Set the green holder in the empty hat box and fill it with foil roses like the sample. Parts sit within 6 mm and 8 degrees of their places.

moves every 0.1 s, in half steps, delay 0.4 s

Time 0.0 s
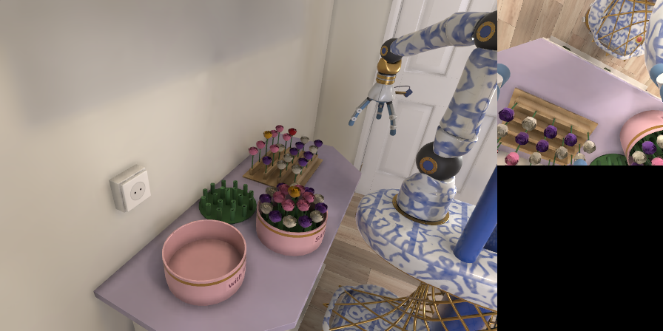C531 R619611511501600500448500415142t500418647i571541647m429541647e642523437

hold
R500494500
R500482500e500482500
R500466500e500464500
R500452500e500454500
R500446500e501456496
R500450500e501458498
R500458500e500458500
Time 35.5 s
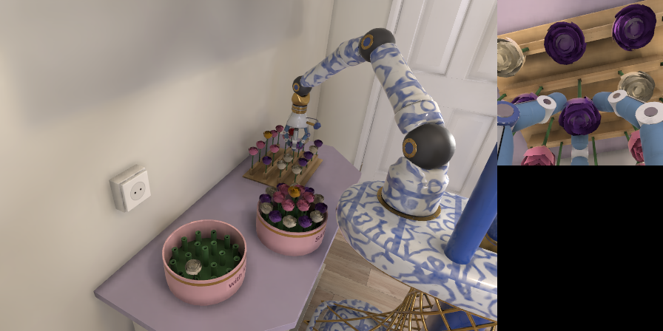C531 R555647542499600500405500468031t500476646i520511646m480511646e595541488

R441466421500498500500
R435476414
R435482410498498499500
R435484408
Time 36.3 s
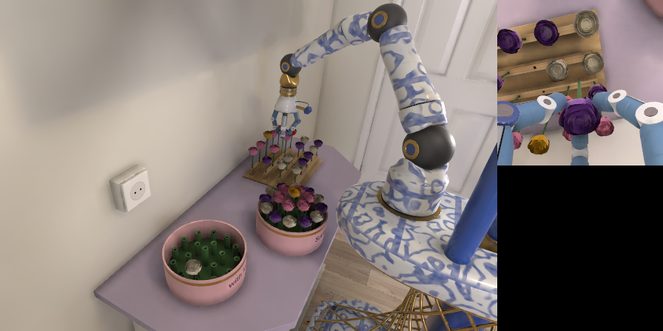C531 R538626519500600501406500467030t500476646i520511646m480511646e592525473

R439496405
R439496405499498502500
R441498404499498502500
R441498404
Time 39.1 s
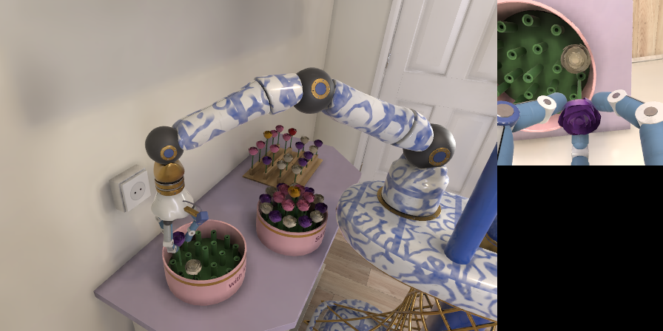C531 R462635387501600500408501460030t500476646i520510646m480511646e535552414

R498520499
R496538500t500502499
R497550501
R500552500
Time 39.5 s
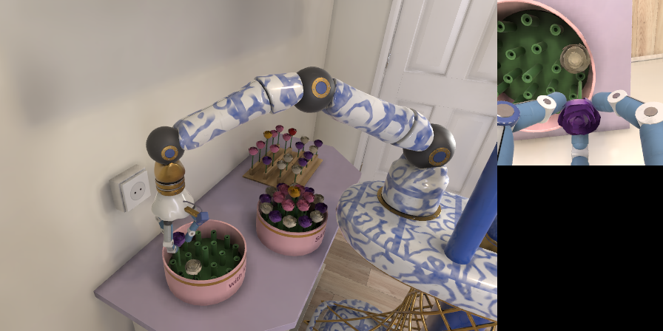C531 R462635387500600500408500460031t500476646i520511646m480511646e535552414

R501554498e490530504
R499552497i498499499m502499499
R498538499t500501500i499500500m501500500
R500520500t500499500i501500500m499500500
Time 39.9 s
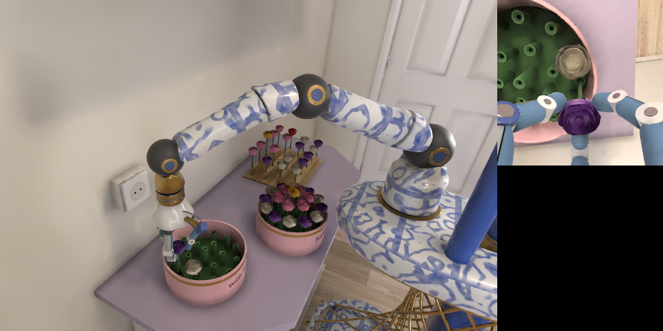C531 R461644388500600500408500460031t500476646i520511646m480512646e534556414

Rt500498500i501501500m499501500
Rt500498500i502501500m498501500
Rt500497500i502501500m498501500
Rt500497500i504502500m497502500
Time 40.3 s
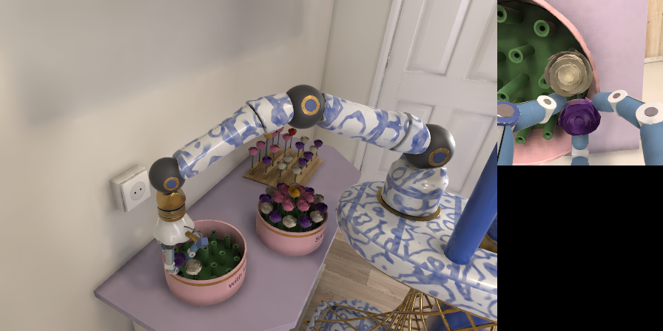C531 R461653387500600500408500460031t500476646i520511646m480512646e532562414

Rt500497500m497502500
R500496500i503502500m497502500
R502478501
R505458504
R521450523
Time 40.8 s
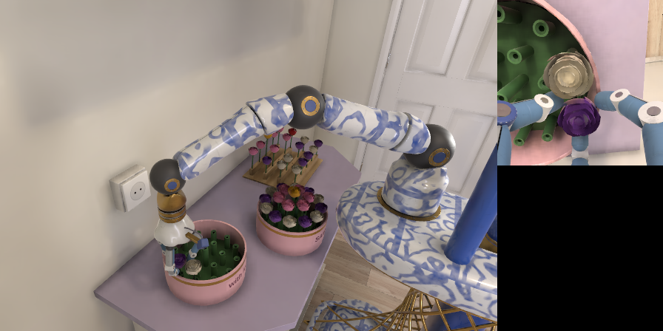C531 R461653387500600500408500460037t500472646i523512646m477513646e532562414

R541454544500502500500
R557464561
R567472574501504498500
R572480580501506498500
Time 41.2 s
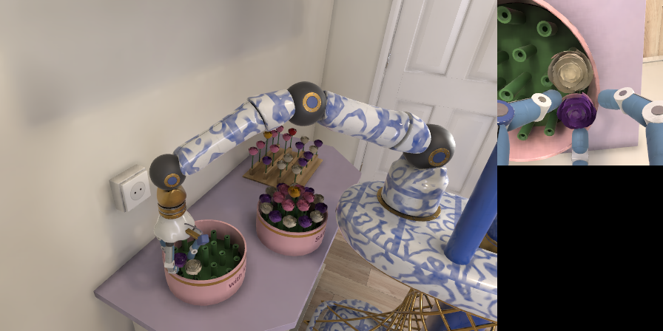C531 R462649387500600500408500460043t500471646i525514646m475515646e533559415

R573484583
R572488584499504497500
R572490584499506497500
R569492586501506498500
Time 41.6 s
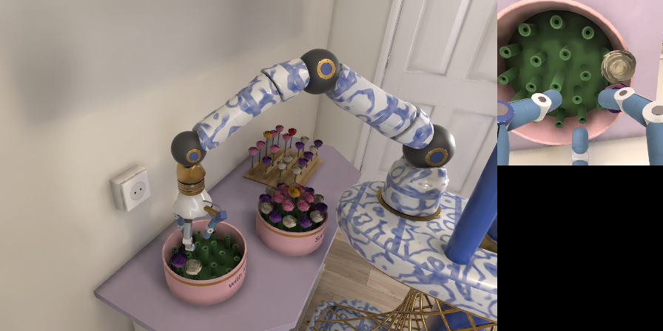C531 R473641399499600500408500462043t500471646i526514646m474515646e541542424

R569494586501504498500
R569496587501504498500e552466542
R567496587500506500500
R566498589500506500500
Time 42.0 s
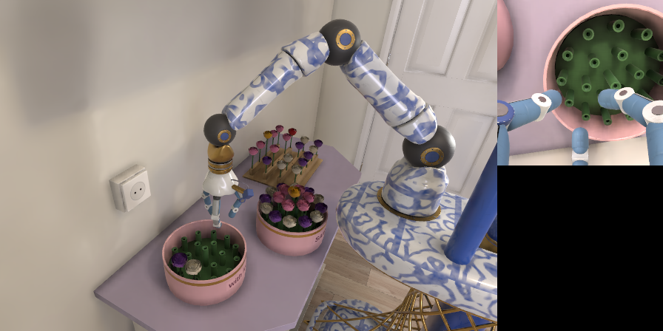C531 R486639414499600500406499465043t500471646i526514646m474515646e552530435

R567500587501504498500
R566500589501504498500
R563500590501506498500
R563502590501506498500
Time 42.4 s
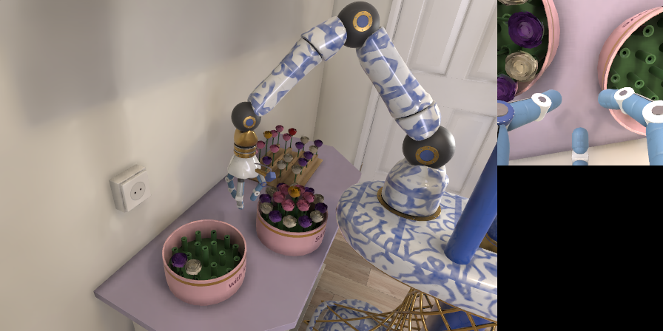C531 R503638434499600500405499469043t500471646i526514646m474515646e564522443

R563504592501504498500
R563506592500504500500
R563508592500506500500
R560510593503506499500
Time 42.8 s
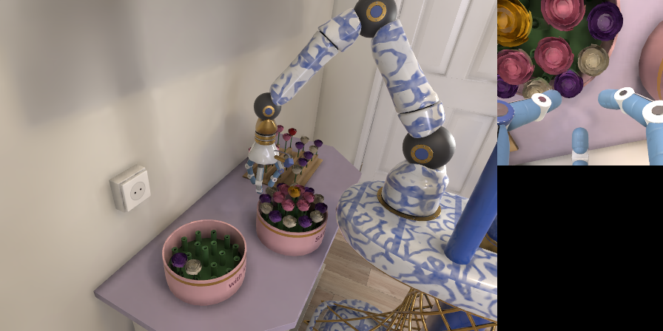C531 R516638451499600500404499471043t500471646i526514646m474515646e574517449

R560510593503504499500
R558512592501504498500
R558516592500506500500
R556524591
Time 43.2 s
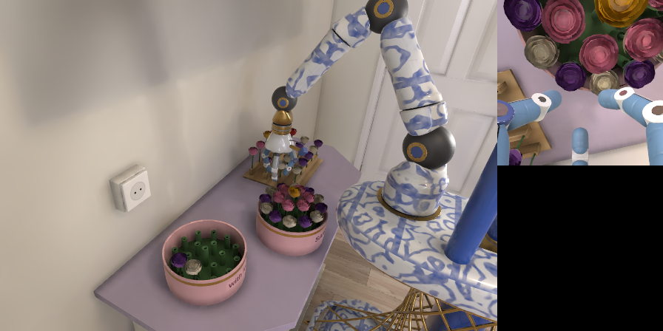C531 R531639472499600499403499476043t500471646i526514646m474515646e583516456

R552528585e526526549
R539532565503502499500e517528543
R524532542e506524533
R512522520e498514516
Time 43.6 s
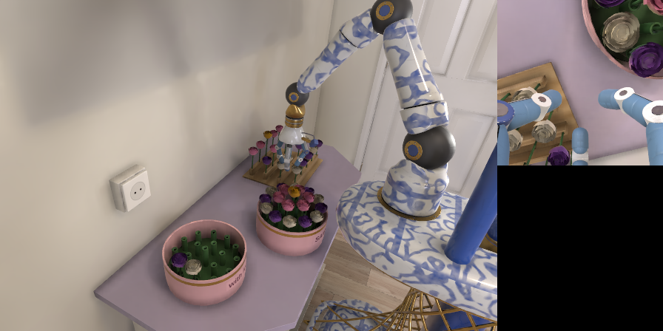C531 R544642491500600499402500479043t500471646i526514646m474515646e589518464

hold
R500500500
hold
R500502500
